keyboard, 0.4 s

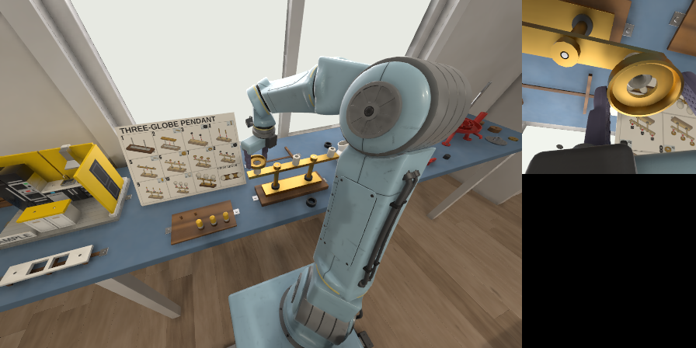R 8 370 477, 0 100 0, -72 0 -69, 61. Base. Camera 1429, 0 69 72, 100 0 0

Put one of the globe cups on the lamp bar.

> f13 i1 x18
